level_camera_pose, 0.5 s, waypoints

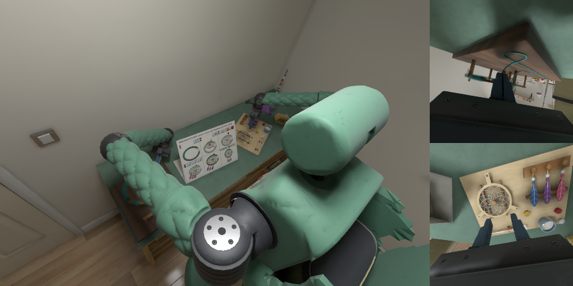R 432 961 1044, 0 100 -1, 48 1 88, 41. L -191 1064 651, -18 49 -85, 98 1 -21, 1. Base. Camera 1130, 12 76 64, 99 -16 0
R608740511500600499548501588041 L452766413482549415598501479001 B500500500

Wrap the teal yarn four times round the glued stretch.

L448772395480541411597499477000
